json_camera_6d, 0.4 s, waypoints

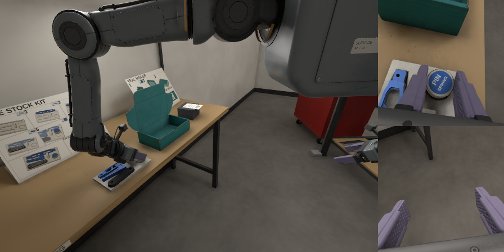R 671 123 781, -32 31 90, 81 -41 43, 94. L -217 128 795, 42 30 86, 84 22 -49, 37. Base. Camera 509, -4 -89 -46
{"right": {"position": [0.671, 0.123, 0.781], "rotation": [-0.495, -0.861, 0.116, 0.807, -0.405, 0.430], "gripper": 0.094}, "left": {"position": [-0.217, 0.128, 0.795], "rotation": [0.334, -0.928, 0.162, 0.843, 0.217, -0.492], "gripper": 0.037}, "base": [0.000, 0.000, 0.000]}

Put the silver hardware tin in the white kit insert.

{"right": {"position": [0.671, 0.123, 0.781], "rotation": [-0.494, -0.862, 0.115, 0.807, -0.405, 0.430], "gripper": 0.094}, "left": {"position": [-0.217, 0.136, 0.799], "rotation": [0.334, -0.928, 0.163, 0.844, 0.218, -0.491], "gripper": 0.027}, "base": [0.000, 0.000, 0.000]}
